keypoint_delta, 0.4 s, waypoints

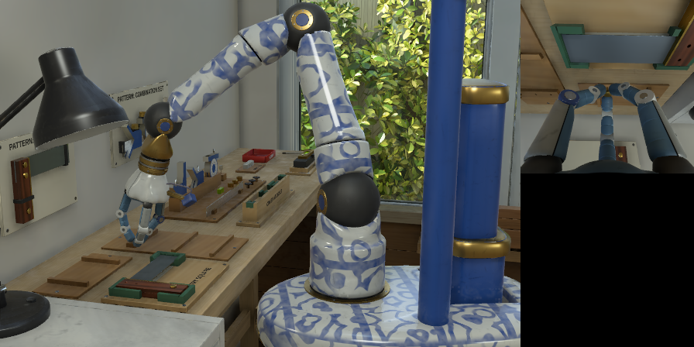R -254 455 1406, -26 96 8, -70 -13 -70, 7, tips 0 -11 147, 11 5 147, -11 6 146. Camera 533, 0 22 97, 100 1 0

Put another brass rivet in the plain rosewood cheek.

R489506405541506476550511486t500505498i493497496m507497497
